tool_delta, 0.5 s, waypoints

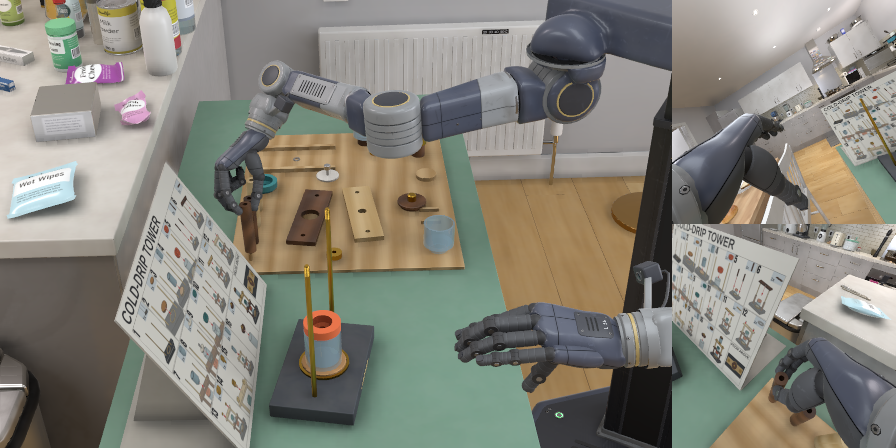R -195 886 1442, 15 90 -42, -94 0 -33, 14, tips 15 33 124, 24 62 125, 7 62 125, -10 40 59, -21 40 53. L 165 724 818, -71 69 12, 70 71 9, 96, tips 15 12 123, 21 -106 124, 4 -106 125, -13 -107 122, -28 -104 102. Base. Camera 1013, -2 54 84, 100 3 0

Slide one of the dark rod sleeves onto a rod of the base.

R511500478500500500486t501510497i499494498m500496498r499502498l500501498 B500500500
